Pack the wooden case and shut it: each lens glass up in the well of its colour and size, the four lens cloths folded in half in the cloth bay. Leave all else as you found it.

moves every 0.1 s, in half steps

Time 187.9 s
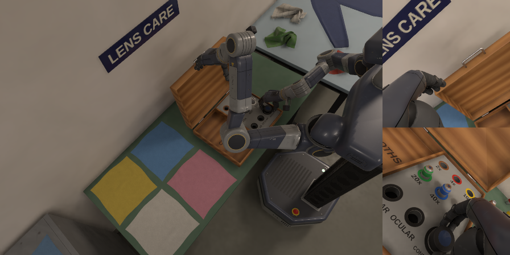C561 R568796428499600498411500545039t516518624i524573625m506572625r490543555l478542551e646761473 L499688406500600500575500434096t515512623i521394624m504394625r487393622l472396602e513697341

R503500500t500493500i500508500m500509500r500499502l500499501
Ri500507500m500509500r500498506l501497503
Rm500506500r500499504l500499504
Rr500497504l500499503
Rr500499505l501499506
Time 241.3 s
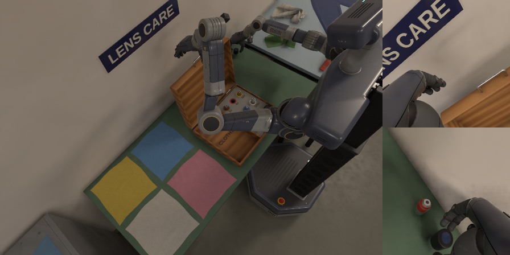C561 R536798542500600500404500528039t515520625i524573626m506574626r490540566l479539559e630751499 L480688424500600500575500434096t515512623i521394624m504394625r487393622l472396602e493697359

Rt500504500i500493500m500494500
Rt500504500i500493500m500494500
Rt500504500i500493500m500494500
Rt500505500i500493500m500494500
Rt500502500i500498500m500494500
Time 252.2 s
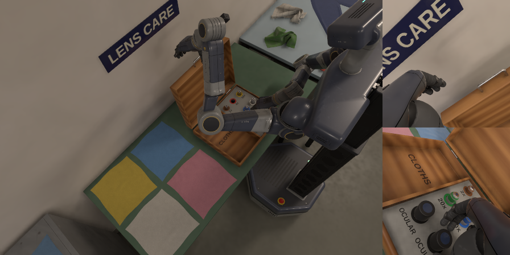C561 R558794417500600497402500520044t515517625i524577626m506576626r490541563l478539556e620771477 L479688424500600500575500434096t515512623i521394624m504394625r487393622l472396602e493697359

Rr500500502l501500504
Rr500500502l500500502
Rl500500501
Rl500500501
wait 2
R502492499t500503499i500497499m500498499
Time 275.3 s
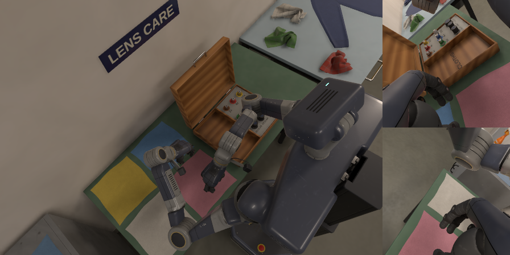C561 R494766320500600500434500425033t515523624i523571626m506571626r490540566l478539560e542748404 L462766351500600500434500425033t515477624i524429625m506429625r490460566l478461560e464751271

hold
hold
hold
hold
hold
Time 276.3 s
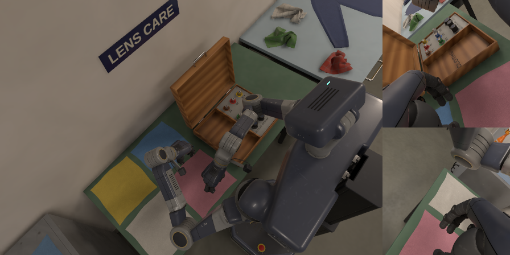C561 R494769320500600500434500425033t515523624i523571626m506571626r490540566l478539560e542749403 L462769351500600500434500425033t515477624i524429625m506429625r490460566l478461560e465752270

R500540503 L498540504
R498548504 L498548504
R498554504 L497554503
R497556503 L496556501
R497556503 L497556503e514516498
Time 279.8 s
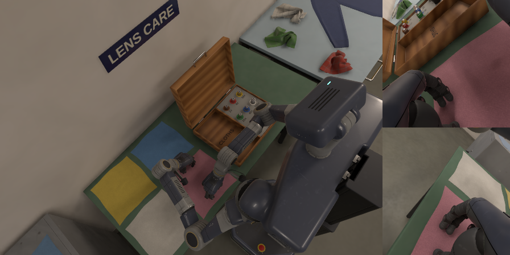C561 R492806321500600499434499425029t515523625i524568626m507567625r490540566l478539560e558765401 L460806353500600500433500426031t515477625i524430626m506432625r490460566l478461560e476765270

Rt500506500i500494500m500495500 Lt500494500i500507500m500505500
Rt500507500i500494500m500495500 Lt500498499i500507499m500505500
Ri500494500m500495500 Li499503499m500505500
Rt500508499i500493500m500494500 Lm500505500
Rt500503499i500494500m500494500 Lt500501500m500505500
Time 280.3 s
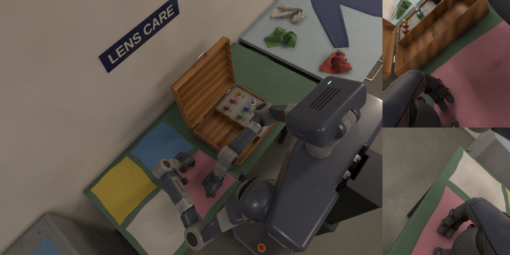C561 R492806322500600500434500425019t515526626i524559626m507560626r490540566l478539560e557765401 L460806353500600500433500426023t515475624i524433626m506440625r490460566l478461560e476765270

Ri500493500m500494500 Li500501500m500505500
Ri500493500m500494500 Li500501500m500505500
Ri500493499m500494500 Lm500505500
Ri500493498m500494500 Lm500506500
Rm500494500 Lt500497500i500502500m500502499
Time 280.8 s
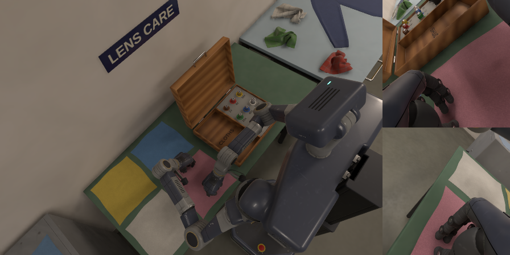C561 R492806321500600499434499425008t515527625i524548625m507552626r490540566l478539560e557765401 L460806353500600500433501426021t515475624i524434626m506444626r490460566l478461560e476765270

Rt500507499i499498499m499497498r500500499 Lt500492499i500504499m500504498r500500498l501500498
Rt501512498i498496499m499496497r500500497l501500498 Lt501489498i499506499m500505497r500500497l501500497
Rt501513497i498496498m499495497l501500497 Lr500500497
Rr500500497 Lt500494499i499507499m500503499r500500497l501500497
Rt501509497r500500497l501500497 Lm500502499r500500497
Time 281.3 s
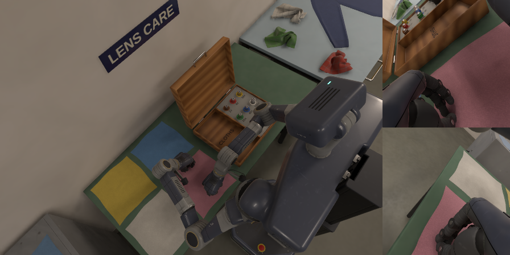C561 R492806322500600499434499425000t515535624i522543623m506545623r490540563l479539557e558765401 L460806353500600500433500426006t516464622i523436625m506450623r490460563l479461557e476765270

Rt501508498r500500497 Lt499502502i500499500m500501502r500500504l500500503
Rm500499500r500500497l501501498 Lt499502502i500499500m500501502
Rr500500497l500500498 Lt499500502m500502502
Rt501509498m500498500l500500498 Lt500496500m500503500l500500501
Rm500498499r500501497l500500498 Lt500495500m500502500
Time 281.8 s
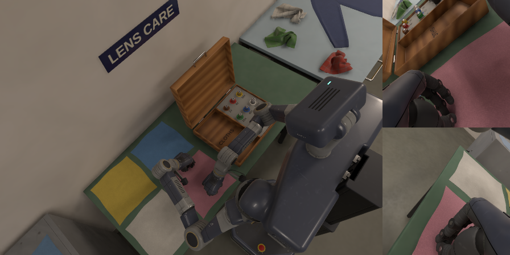C561 R492806321500600499434500425000t515535624i522543623m506545624r491540559l479539554e557765401 L460806353500600500433500426005t515464624i523435626m506453625r490460566l479461560e476765270

Rl500501498 Lt500495500
Rt501510497m500498499 Lt500494500
Rr499501499l500501499 Lt500494500
Rr499501499l500501499 Lt500492499
Rr499502499
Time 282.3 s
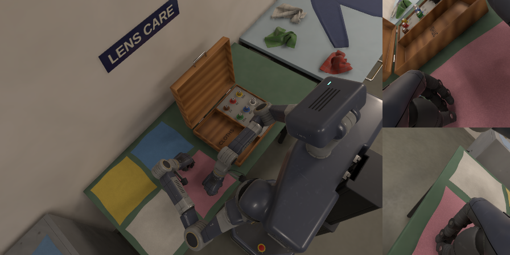C561 R492806321500600500434500425000t514535624i522543623m506544624r490541556l478541551e557765401 L460806352500600500433500426002t516461626i523436625m507452626r490460566l479461560e476765270

Rl500501499 Lt500494498i500502500m499503499r500500499
Rl500501500 L504506502t500489496i500504499m499505497r500500498l500500498
Rr500501500 Lt500486495i500505499m499507497r500500497
Lr500500497l501500497
Lr500500497
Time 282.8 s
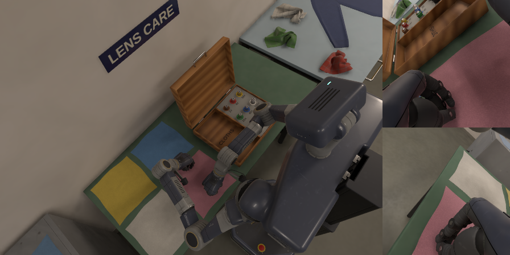C561 R492806321500600500434500425000t515535624i522543623m506544624r490543556l478542551e557765401 L460806353500600500433500426000t516457625i523441624m506454625r490460563l479461557e476765270

Lm500505497r500500497l501499497
Lr500500497
Lr500500497l500500498
Lr500500497l500500498
Ll500500498
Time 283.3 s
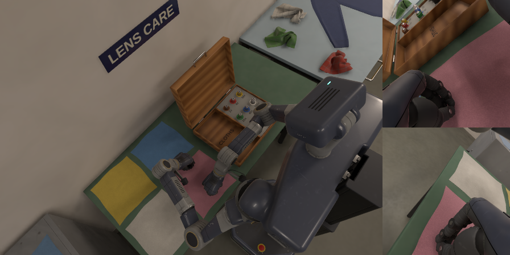C561 R492806321500600499434500425000t515535624i522543623m506544624r490543556l478542551e557765401 L460806353500600500433500426000t518452623i523441624m507456624r491460559l479460554e476765270

Lr500499498l500499498
hold
R500500500 L502500499l500499499
R500496500 L502496499r499499499l500499499
R502490499 L502492499
R503486497 L503486500r499499499
R503484500 L503482500r500498499
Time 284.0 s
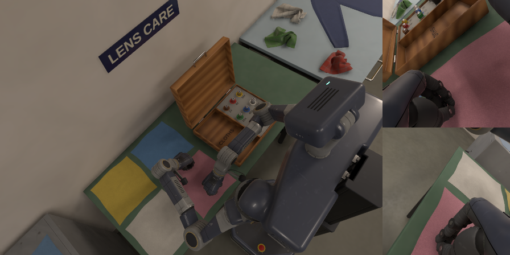C561 R492804321500600499434500425000t514535624i522543623m506544624r490543556l478542551e557765401 L460805353500600500433500426000t518452623i524441625m507456624r490459556l478458551e476765270

R503482500 L503482500
R503482500t501506499i501504501m500503500r500501499l500500499 L503484500m499499499
R503486500t501503499i501505501m500504500r500500501l501499501 L503486500
R501490502t501503499r500499502l501499502 L503488500t498495498
R503492500r500498503l501499503 L503490500t498502500i500499500m500497501
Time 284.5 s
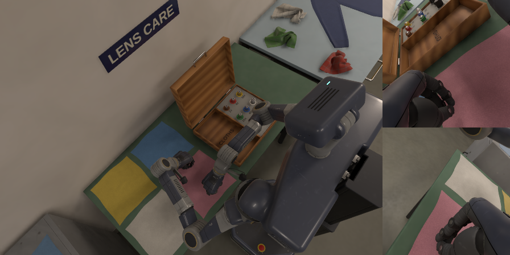C561 R492801321500600499434499425000t515536624i522545624m506547624r490543556l478541551e556764402 L460801353500600500433500426000t518451623i524440625m506454624r490457556l478458551e475764270

R503494500r500499503 Lr500501502l500501502
Rl500499502 Lr500501503
Lr500501503l501501503
hold
Lr500500502
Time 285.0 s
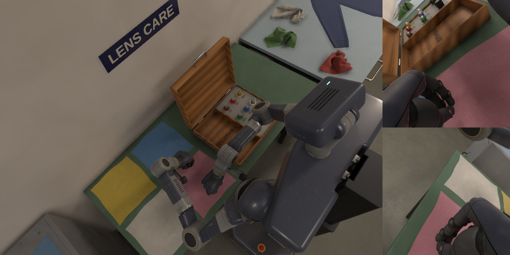C561 R492800321500600499434499425000t514536624i522545624m506548624r490542560l478540554e556764402 L460800353500600500433500426000t518452623i524439625m506453624r490458559l479460554e475763270

Rl501500500
hold
R503502500
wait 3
Rt501500500i501506502m500504501r500499501l500500501 Lt498505501i500497500m501495501r500501501l500500501
Rt500487501i503521504m501519503r500500502l500500502 Lt497521503i500487501m501483503r500500502l500500502
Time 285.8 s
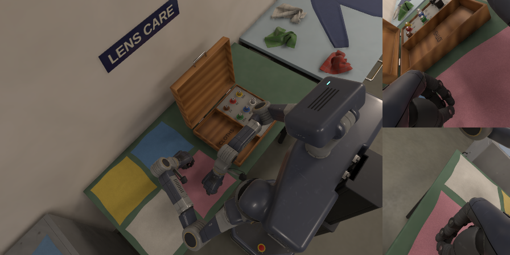C561 R492800321500600499434499425000t515536624i522546624m506549624r490542560l479540555e556764402 L460800353500600500433500426000t518452622i524438625m506453624r490458561l479460555e475763270

Rt500473501i504539503m500534502r500500502l500500503 Lt498533503i500477501m501465503r500500503
Rt500471500i502537500m500533500r500500502l500500503 Lt498535501i500476500m500465501r500499503l500500502
Ri499523498m499522499r500500502 Lt499527499r500500502
Ri498512497m500511499r500500502 Lm500488499r500500502l500500502
Rr500500502l500500501
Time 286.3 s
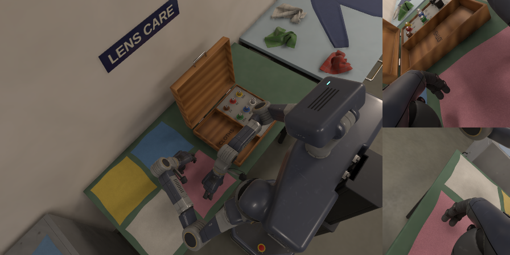C561 R492800321500600499434499425067t515505624i524587626m506588626r490541564l478540558e556764402 L460800353500600500433500426066t515494625i524411625m506414626r490458564l478460558e475763270

Li500499500m500497500r500501501
Rt500499500r500499501l501499501 Ll500501501
Rr500499501 Lr500501501
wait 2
R501500502 L503502500
R501504502 L503504500
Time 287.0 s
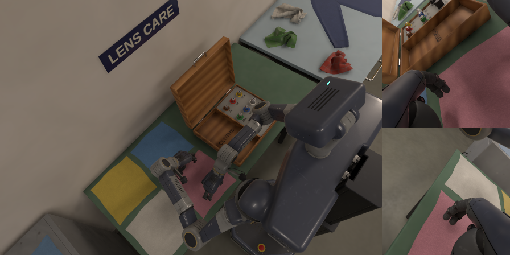C561 R492800321500600499434499425071t515504624i524590625m506590625r490540566l479539560e556764402 L460801353500600500433500426071t515496624i524410625m507411626r490460566l478461559e475764270

R503508500 L502508499
R503510497 L502510499
R502512499501502502500 L502512499
R503512500 L500512500
R503510500500500500500 L501510502500498500500
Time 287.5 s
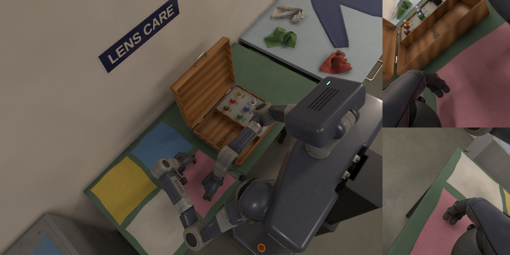C561 R492804321499600500433500426071t515504624i524590625m506590625r490540566l479539560e557765401 L459804352500600500433500425071t515496624i524411625m507411626r490460566l478461559e476764270

R503510500 L503508500
R503508500 L503508500
R503506500 L503506500
R502506499 L503504500
R502504499 L502504499
